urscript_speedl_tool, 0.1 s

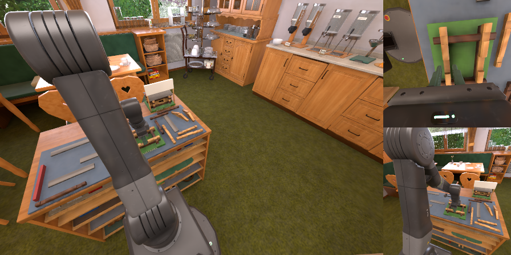R -263 570 482, 0 100 0, -53 0 85, 26. Base. Camera 1402, 0 70 72, 100 0 0

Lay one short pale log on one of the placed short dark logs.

speedl(in_tool([-0.189, -0.007, -0.097, 0.03, -0.01, 0.00]), a=5)
rq_move(195)
set_base([0.000, 0.000, 0.00])
